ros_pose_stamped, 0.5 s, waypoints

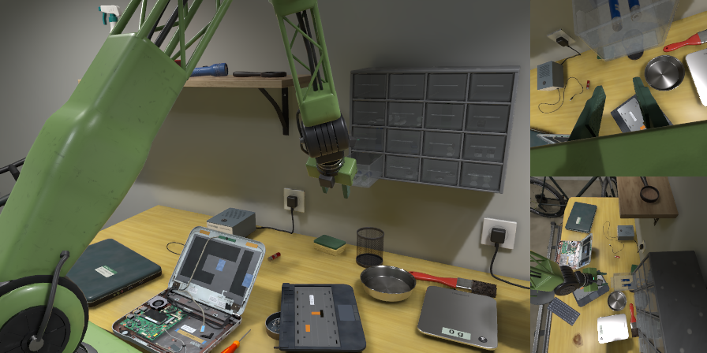R 830 -49 301, 62 19 -76, 15 -98 -13, 46. Base. Camera -112 -528 667, 76 58 -29, 59 -81 -4
pose: {position: {x: 0.8303, y: -0.0492, z: 0.3006}, orientation: {x: -0.938, y: -0.049, z: -0.333, w: 0.085}}
gripper: {position: 0.0460}
base: {forward: 0.0000, left: 0.0000, turn_left: 0.000}

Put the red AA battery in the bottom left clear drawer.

pose: {position: {x: 0.8733, y: 0.1019, z: 0.2240}, orientation: {x: -0.978, y: 0.022, z: -0.205, w: -0.026}}
gripper: {position: 0.0384}
base: {forward: 0.0000, left: -0.0001, turn_left: 0.000}
